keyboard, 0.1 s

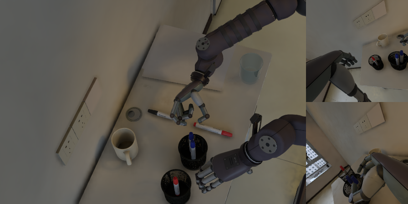R -5 1466 752, 15 39 -91, -98 -5 -19, 20, tips 15 16 122, 15 67 123, 7 35 80, -9 33 70, -22 31 62. L 80 1319 518, 0 100 0, 99 0 13, 114, tips 15 24 137, 21 -109 141, 4 -109 141, -13 -110 136, -28 -111 118. Camera 1616, -8 86 50, 100 9 0

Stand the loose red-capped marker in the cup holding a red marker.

R> d7 r5 w2 i3 q1 j2
